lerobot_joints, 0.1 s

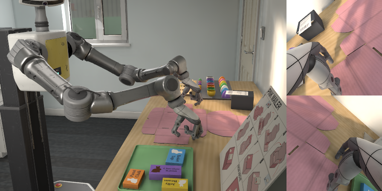R joints 54 40 -47 80 46 -75 43, 777 -247 853, -17 0 -99, 99 0 -17, 29, tips 15 19 122, 17 82 124, 7 47 81, -11 43 71. L joints 49 25 -30 77 30 -85 35, 774 202 852, -18 0 -98, -98 -1 18, 29, tips 15 -20 122, 16 -82 124, 7 -47 80, -11 -44 72. Torso joints 693. Base. Camera 834 -1344 1347, -20 94 -28, 98 20 -3
{"right_j1.pos": 54.1, "right_j2.pos": 39.5, "right_j3.pos": -47.4, "right_j4.pos": 79.7, "right_j5.pos": 46.3, "right_j6.pos": -74.6, "right_j7.pos": 42.8, "right_grip.pos": 28, "right_thumb_x.pos": 14.6, "right_thumb_y.pos": 19.3, "right_thumb_z.pos": 121.8, "right_index_x.pos": 16.6, "right_index_y.pos": 82.2, "right_index_z.pos": 123.7, "right_middle_x.pos": 6.6, "right_middle_y.pos": 46.9, "right_middle_z.pos": 80.5, "right_ring_x.pos": -10.7, "right_ring_y.pos": 43.3, "right_ring_z.pos": 71.5, "left_j1.pos": 49.4, "left_j2.pos": 25.0, "left_j3.pos": -30.2, "left_j4.pos": 77.3, "left_j5.pos": 30.5, "left_j6.pos": -85.5, "left_j7.pos": 35.2, "left_grip.pos": 28, "left_thumb_x.pos": 14.6, "left_thumb_y.pos": -19.5, "left_thumb_z.pos": 122.2, "left_index_x.pos": 16.4, "left_index_y.pos": -82.0, "left_index_z.pos": 123.6, "left_middle_x.pos": 6.8, "left_middle_y.pos": -46.9, "left_middle_z.pos": 80.4, "left_ring_x.pos": -10.6, "left_ring_y.pos": -43.6, "left_ring_z.pos": 71.6, "t1.pos": 692.6, "forward.pos": 0.0, "left.pos": 0.0, "turn_left.pos": 0.0}

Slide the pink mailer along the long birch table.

{"right_j1.pos": 54.0, "right_j2.pos": 39.5, "right_j3.pos": -47.4, "right_j4.pos": 79.6, "right_j5.pos": 46.2, "right_j6.pos": -74.4, "right_j7.pos": 42.8, "right_grip.pos": 28, "right_thumb_x.pos": 14.3, "right_thumb_y.pos": 19.2, "right_thumb_z.pos": 121.8, "right_index_x.pos": 16.6, "right_index_y.pos": 82.1, "right_index_z.pos": 123.8, "right_middle_x.pos": 6.6, "right_middle_y.pos": 46.9, "right_middle_z.pos": 80.6, "right_ring_x.pos": -10.0, "right_ring_y.pos": 43.3, "right_ring_z.pos": 71.6, "left_j1.pos": 49.3, "left_j2.pos": 24.9, "left_j3.pos": -30.2, "left_j4.pos": 76.9, "left_j5.pos": 30.4, "left_j6.pos": -85.2, "left_j7.pos": 35.1, "left_grip.pos": 28, "left_thumb_x.pos": 14.3, "left_thumb_y.pos": -19.2, "left_thumb_z.pos": 122.2, "left_index_x.pos": 15.8, "left_index_y.pos": -81.9, "left_index_z.pos": 123.9, "left_middle_x.pos": 6.8, "left_middle_y.pos": -46.9, "left_middle_z.pos": 81.0, "left_ring_x.pos": -10.6, "left_ring_y.pos": -43.7, "left_ring_z.pos": 71.6, "t1.pos": 692.6, "forward.pos": 0.1, "left.pos": 0.2, "turn_left.pos": 0.0}
